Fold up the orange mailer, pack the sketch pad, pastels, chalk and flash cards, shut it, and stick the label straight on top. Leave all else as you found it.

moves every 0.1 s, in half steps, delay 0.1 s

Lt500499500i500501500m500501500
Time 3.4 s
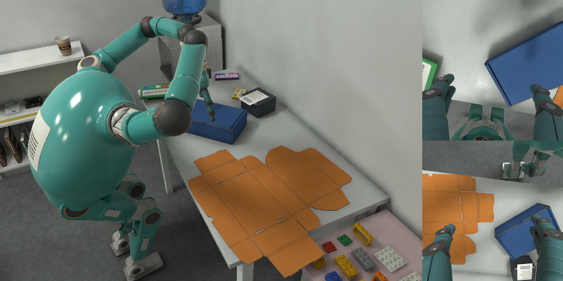C538 R486651496500600500446500584126t500425646i512574647m488574647e471615426 L474673570500600500553500415126t500575645i512426647m488426647e427626628

L500490500t500491500i500509500m500509500
L500478500t500488500i500512500m500512500
L500478500t500489500i500511500m500511500
L500488500t500492500i500511500m500511500
Lt500493500i500511500m500511500
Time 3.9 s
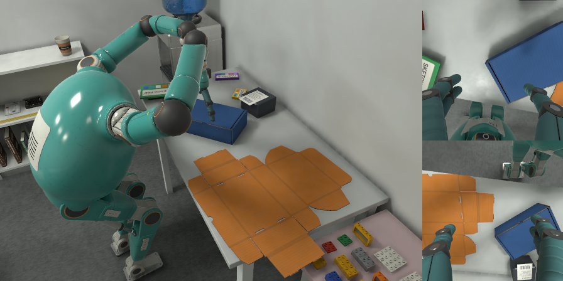C538 R486651496500600500446500584126t500425646i512574647m488574647e471615426 L474669570500600500553500415107t500563646i512439647m488439647e427624627

Lt500494500i500511500m500511500
Lt500494500i500511500m500511500
Lt500494500i500511500m500511500
Lt500493500i500511500m500511500 B500499500
Lt500492500i500511500m500511500 B499497500
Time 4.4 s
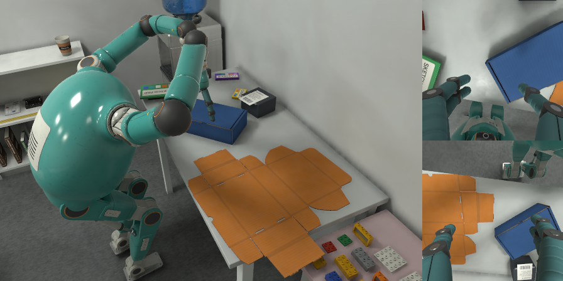C538 R486651496500600500446500584126t500425646i512574647m488574647e471615426 L474669570500600500553500415080t500553646i512456647m488456647e427624627

Lt500491500i500512500m500512500 B498494500
Lt500491500i500512500m500512500 B496492499
Lt500491500i500505500m500505500 B495490499
Lt500490500i500505500m500505500 B495487499
Lt500489500 B494484499
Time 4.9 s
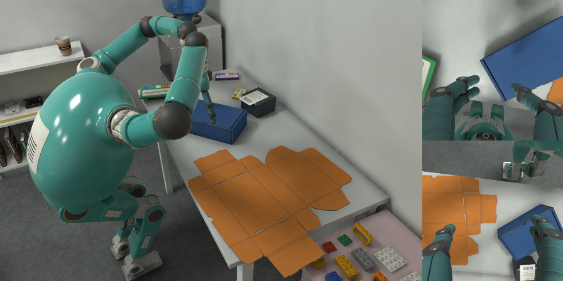C538 R486651490500600500447500585126t500425646i512574647m488574647e472615420 L474669564500600500553500415052t500538646i512470647m488470647e428624621

Lt500495499i500506499m500506499 B493482499
Lt500498499i500501499m500501499 B492480499
Lt500496500 B491478498
Li500498500m500498500 B490476498
Lt500497500 B490474498
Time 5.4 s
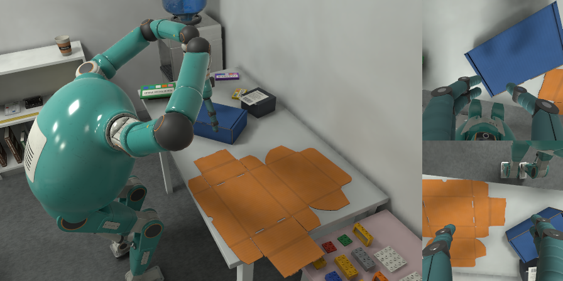C538 R489651478500600500447500585126t500425646i512574647m488574647e474615407 L477669552500600500552500415041t500530646i512473646m488473646e431624609

B489473498
B488471498
B487469498
B487467498
B487466498
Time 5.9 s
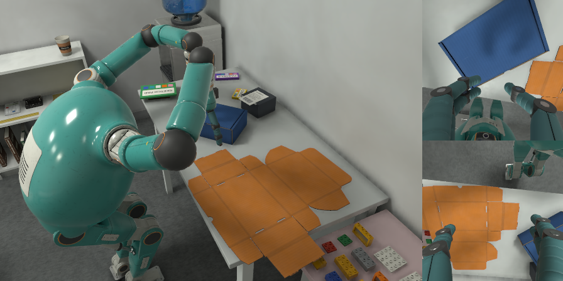C538 R491651461500600500448500585126t500425646i512574647m488574647e476615393 L480669535500600500552500415040t500529645i512472646m488472646e434624595

B486465498
B485464498
L499500498 B485463497
B485462497
B485462497
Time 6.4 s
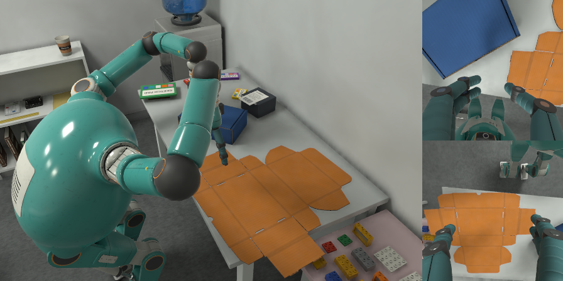C538 R494651439500600500449500586126t500425646i512574647m488574647e478615371 L484669513500600500551500414040t500529645i512472646m488472646e438624574

B484461498
B484461498
B484461497
B484461497
B484461497
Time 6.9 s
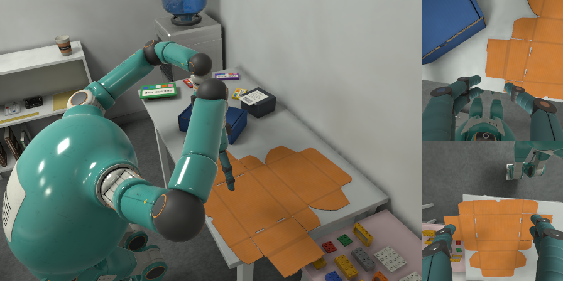C538 R498651415500600500449500586126t500425646i512574647m488574647e481615347 L488669489500600500550500413040t500529645i512472646m488472646e443624550

B484461497
B485461497
B485462498
B485463498
B485464498
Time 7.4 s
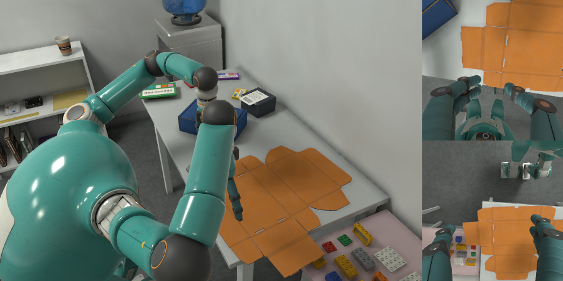C538 R501651391500600500450500587126t500425646i512574647m488574647e483615324 L492669465500600500549500413040t500529645i512472646m488472646e448624526

B486465497
B487467497
B487468498
B488469498
B488471498
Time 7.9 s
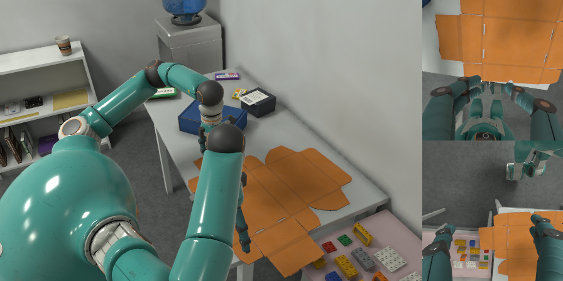C538 R503651370500600500451500587126t500425646i512574647m488574647e485615302 L495669444500600500549500413040t500529645i512472646m488472646e451624506

B489473498
B490475499
B491476499
B491478498
B492481498
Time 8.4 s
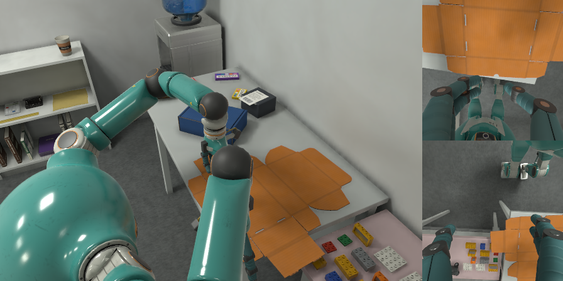C538 R505651354500600500452500587126t500425646i512574647m488574647e487615286 L498669428500600500548500412040t500529645i512472646m488472646e454624489

B493483499
B494486499
B495488499
B496490500
B497492500
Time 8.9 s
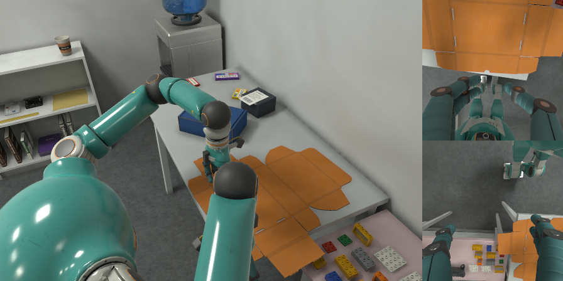C538 R506651344500600500452500588126t500425646i512574647m488574647e487615276 L499669419500600500548500412040t500529645i512472646m488472646e456624479

B498495500
hold
hold
L497504509499500498500
L483518540489500495500
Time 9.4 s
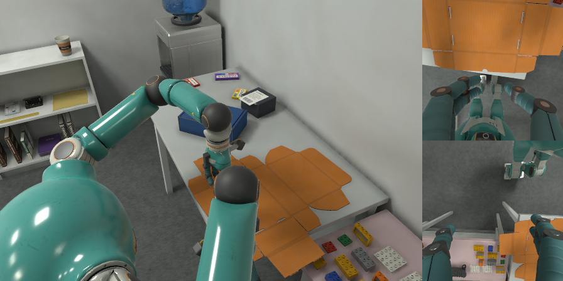C538 R506651343500600500452500588126t500425646i512574647m488574647e488615273 L499669417500600500548500412040t500529645i512472646m488472646e456624477

L468534576482500490500
L461542597478500488500
L461542597478500488500
L461542593478500488500
L461542593478500488500e374540574
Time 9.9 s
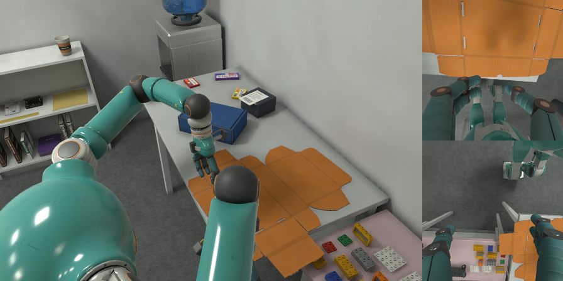C538 R506651343500600500452500588126t500425646i512574647m488574647e488615273 L490679439510598482547480414040t500529645i512472646m488472646e437634500

L460544596478500488500e365530557
L460542596478500488500e366522540
L462542595478498488500
L466538590481498489500
L477526556488500493500
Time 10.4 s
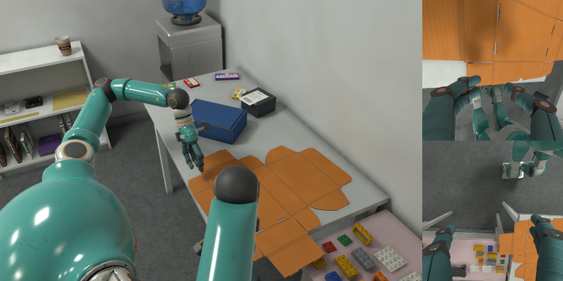C538 R506651343500600500452500588126t500425646i512574647m488574647e488615273 L480690464521590462544457421040t500529645i512472646m488472646e401642514

L493508519
hold
hold
L499500498500500500500
hold
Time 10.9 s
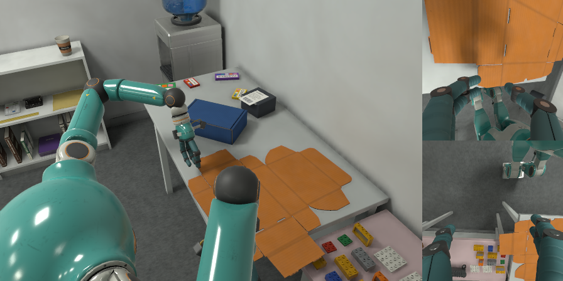C538 R506651343500600500452500588126t500425646i512574647m488574647e488615273 L478692468523588459542453423040t500529645i512472646m488472646e393643514

L500500500
R503500501503498501500
R508502502506494501500
R516504502507488503500e508516495
R521506503509482503500e510518493
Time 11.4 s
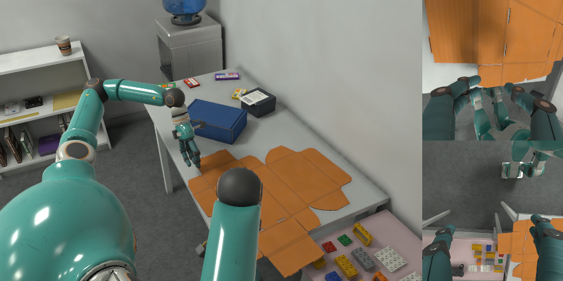C538 R508652343500600503449497586126t500425646i512574647m488574647e489617273 L478692469523588459542453423040t500529645i512472646m488472646e393643514

R525508505514478503500e519530492
R530510509517474503500e524536494
R535514513518468502500e531544496
R540518517520462501500e536548500
R543522525522458500500e542548506
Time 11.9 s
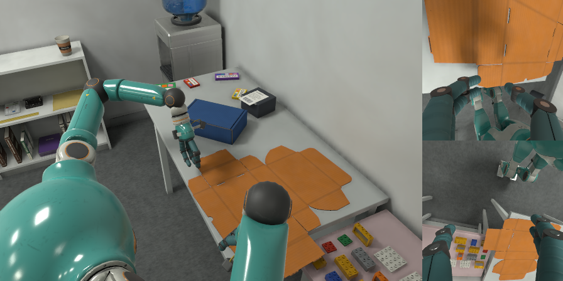C538 R516655345494598517429484569126t500425646i512574647m488574647e495625271 L478692469523588459543453423040t500529645i512472646m488472646e393643514

R543526532522454500500e546552515
R542532539522448497500e550556522
R543534551523444495500e551552531
R540538560522440493500e555548543
R534540571521436488500e557548554
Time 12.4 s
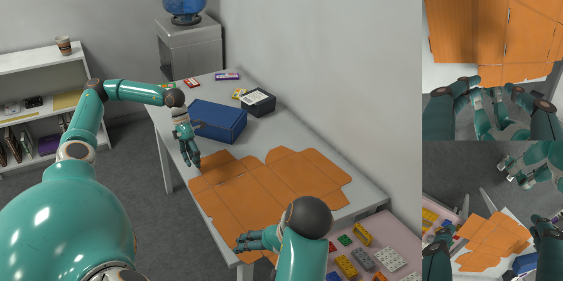C538 R527663357483593531406475523126t500425646i512574647m488574647e508640276 L478692468523588459543453423040t500529645i512472646m488472646e393643514

R528542580520434487500e556542564 Le500500500
R521544589519430485500e556534574
R513542597517428482500e550522584
R504540600515428478500e546516592
R496538603512426478500e539506596
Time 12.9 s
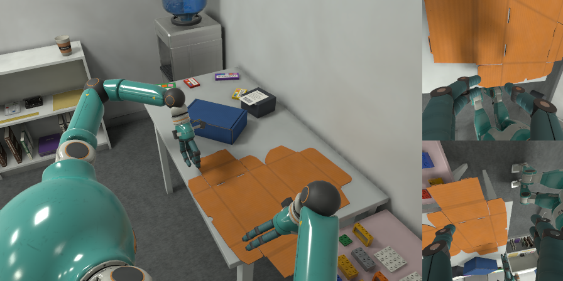C538 R533676384473591532414492450126t500425646i512574647m488574647e525652301 L478692469523588459543453423040t500529645i512472646m488472646e393643514

R490538602509424477500e533498601
R486532598507426474500e523488597
R481532591506428472500e516484597
R479528585504428473500e508480593
R478524579500432474500e501472593
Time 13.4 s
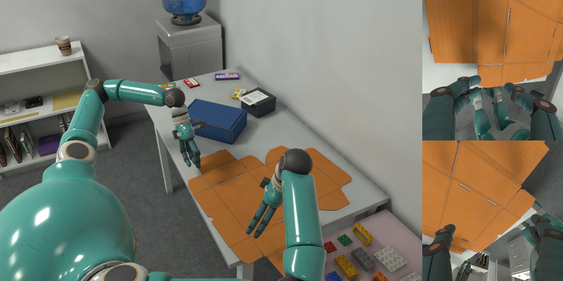C538 R529684408476595519461509408126t500425646i512574647m488574647e531650323 L478692469523588459543453423040t500529645i512472646m488472646e393643514

R480520571497436473500e494468583
R483518561497440473500e491470573
R486516552495446474500e489472567
R488512544495452477500e485472560
R491508537494458480500e484470551
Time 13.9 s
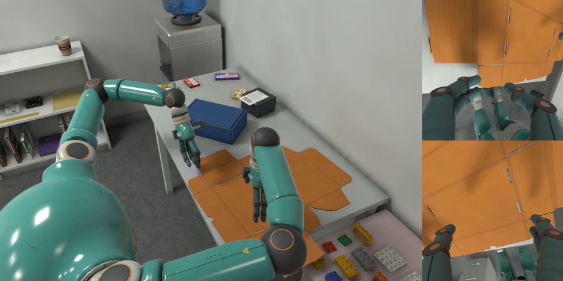C538 R525690425493600506520507402126t500425646i512574647m488574647e529642346 L478692469523588459543453423040t500529645i512472646m488472646e393643514

R492506532493464483500e484476542
R495504525495472484500e487486535
R497502517495480489500e490488521
R499500510497486495500e493490514
R501500504498494497500
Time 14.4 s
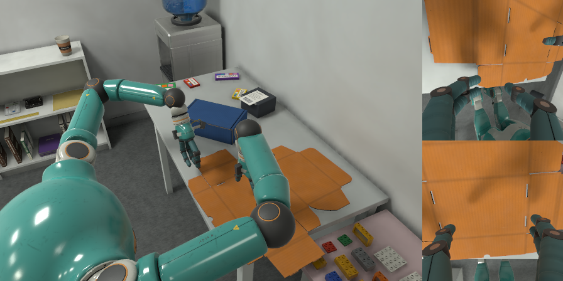C538 R524691432505600500547497412126t500425646i512574647m488574647e525636357 L478692469523588459543453423040t500529645i512472646m488472646e393643514

hold
hold
R497538499501500502500t500502500i500498500m500498500 L499538496
R496572501t500505502i500496501m500496501 L500572493500502500500
R497572502t500502500i500498500m500498500 L501564497
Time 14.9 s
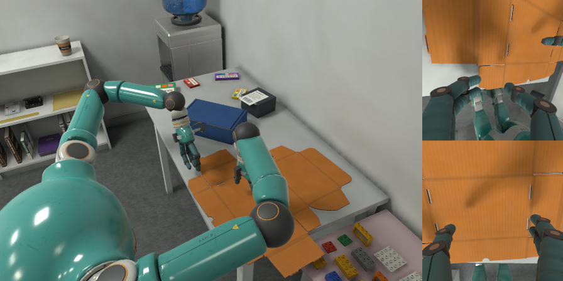C538 R523697432506600499548497412126t500426646i512572647m488572647e525637358 L478698468523588459542453423040t500529645i512472646m488472646e393644514

R498552501t500506502i500496502m500496502 L500536500
R499534498t500499499i500501499m500501499 L499514498
R500524500i500501499m500501499
R500528500 L500504500
R500530500t500498499
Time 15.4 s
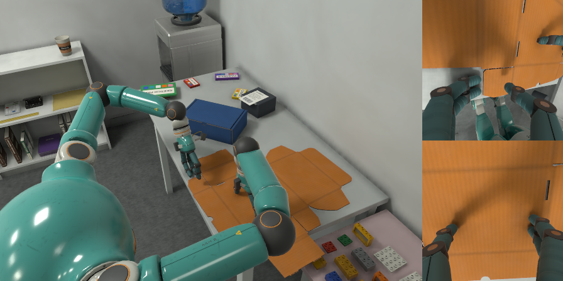C538 R523706432505600502548499412126t500428646i512571647m488571647e526644358 L478705467523588459542453422040t500529645i512472646m488473646e393647515

R498530501 Lm500499501
Li500499501
hold
Lm500498501
Rt500499500 L503502501i500498501
R499528498m500499501 L506502498m500497501
L508500495e509494499
L510502493
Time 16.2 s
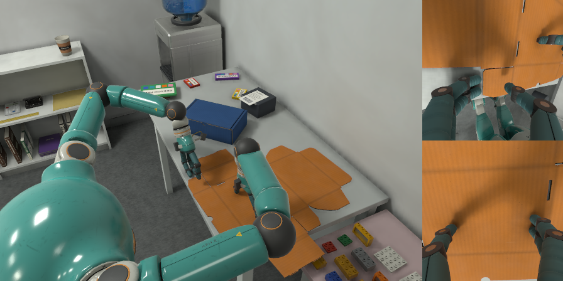C538 R523706433505600502548500412126t500427645i512572646m488572646e527644357 L478704467523588459542453422040t500529645i512473647m488473647e394647515

Rm500499501 L507502493i500498500
L507502493i500499500m500498500
Rt500499501 L507502493
L506494494
L506484494i500501500
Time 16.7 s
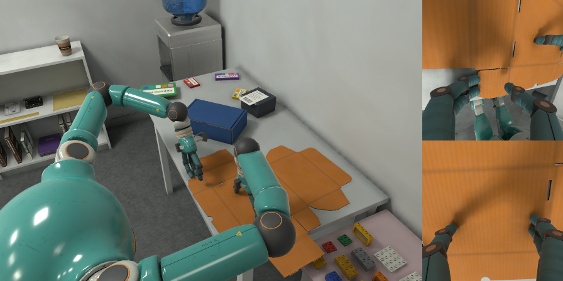C538 R523706433505600502548500412126t500427646i512571646m488572647e527644357 L479704465522589459542453422042t500529645i512470647m488470647e396647515

L506472494m500501500
L508460490i500504499m500503500
L512456482i500505499
Rt500499499 L518458473i500506499m500505499
Rt500500499 L521464467m500507499
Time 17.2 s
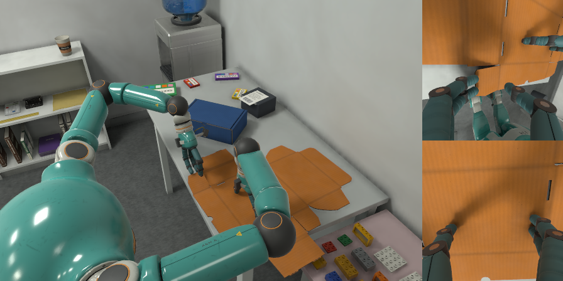C538 R523706433505600502548500412126t500427646i512571646m488572647e527644357 L480696463522589460542454422045t500529645i512468647m488467647e398645514

L524472463i500509498m500508499
L525484457m500508499
R499530498494500499500m500498501 L528496455i500507499m500507500
L529506452
L528514455m500498502e542504491
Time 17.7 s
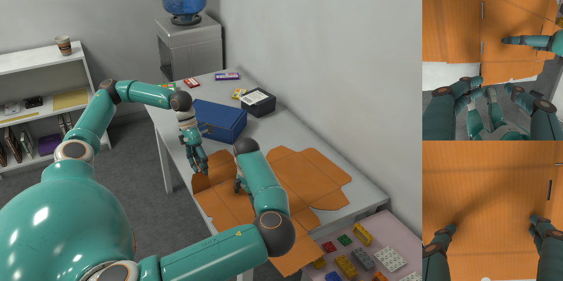C538 R523706433505600502548500412126t500427645i512571646m488572647e527644357 L485687454522589460542454422034t500529645i512478644m488478644e407644513

Rm500497501 L525522462i500494502m500494503
Rt500501501 L521528467i500491503m500490504
L521534470i500489504m500487504
L519540471i500487504m500485504
L520536472i500496500m500491501
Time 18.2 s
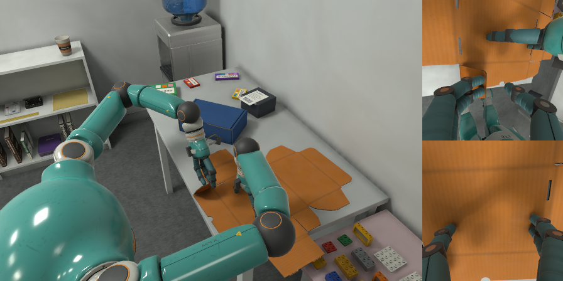C538 R523706433505600502548499412126t500426645i512571646m488572647e527644357 L491692443522589459542454422037t500529645i512475646m488475647e418646511

L516536477
Rt500502501m500497501 L513534484i500501499
L510528489m500499500
Rm500496501 L506522494m500501500
L501510502503500501500t500496500i500504500m500504499
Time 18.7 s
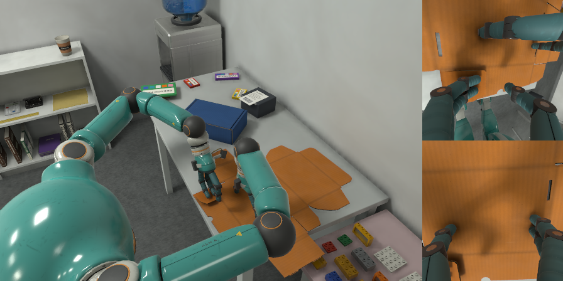C538 R523706433505600502548500412126t500427645i512571646m488572646e527644357 L495701437523588459542453422043t500529645i512472646m488467648e424651509

L490488518518500498500t500489500i500511500m500512500
L478464536536498496500t500488500i500512500m500512500
R499528498t500502502 L470458549546496494500t500495500i500510500m500512500
L465474552552494495500t500495500i500505500m500506500e496448493
Rt500503501m500495502 L456500543553490496500t500495500i500505500m500506500e508462490
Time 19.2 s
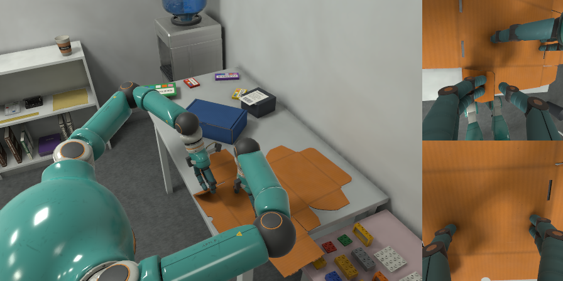C538 R523706433505600503548500412126t500427645i512571646m488572646e527644357 L490695443526595481542471414020t500519645i512483647m488481647e423644509

Rt500503501 L453518531548488500500i500505500m500506500e522476486
L470518517529492500500t500495500i500505500m500506500
L492508505510498501500t500495500i500505500m500506500
L501502502t500495500i500505500m500506500
Rm500495503 Lt500495500i500505500m500506500
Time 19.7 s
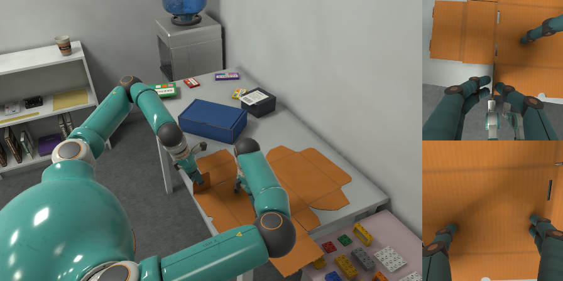C538 R523706433505600503548500412126t500427646i512571646m488572646e527644357 L481697451528595515548500412006t500512646i512489647m488489647e426638507

Lt500495500i500505500m500505500
Rt500503501m500494503 Lt500497499i500502499m500502499
Rt500503501 Lt500494496i500504497m500504497
Rm500494502 Lt500492495i500506496m500507496
hold
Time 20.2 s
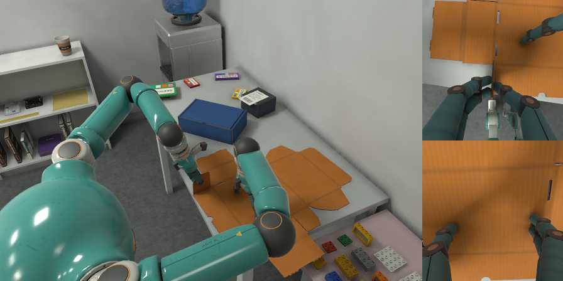C538 R523706433505600502548500412126t500427646i512571646m488572647e527644357 L481697451527595515548500412000t500509645i512492647m488492647e426638507

Lt500492496i500507497
Rt500504501m500493502 Lt500492497
hold
hold
Rm500493502
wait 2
Rm500492502 L504502502
hold
Rt500505502
hold
Rm500492503 L504500502
L513492508496500505500
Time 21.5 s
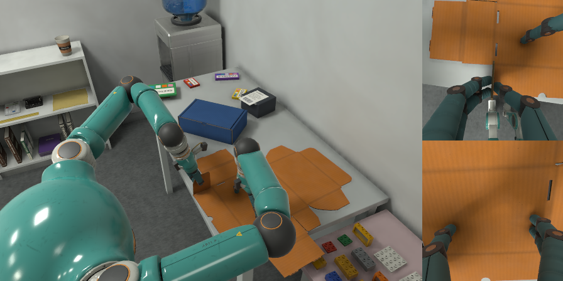C538 R523706433505600503548500412126t500427645i512571646m488572646e527644357 L482697451527595515548500412000t500508645i512492646m488493647e426638507

Rt500506502m500491503 L523486513495500511500
L535482520493500514500
L544482524489500517500
L552488528489500517500
Rt500506503m500490504 L556496530490500518500
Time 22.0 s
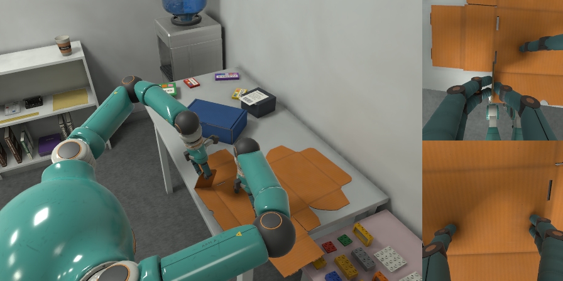C538 R523706433505600502548500412126t500427645i512571646m488572646e527644357 L489693455515599508548500412000t500508645i512492646m488493646e428637506

L556506530489500519500
L553514530489500519500
L548522529492500517500
Rt500507502 L543528525494500516500
L535528520493500514500
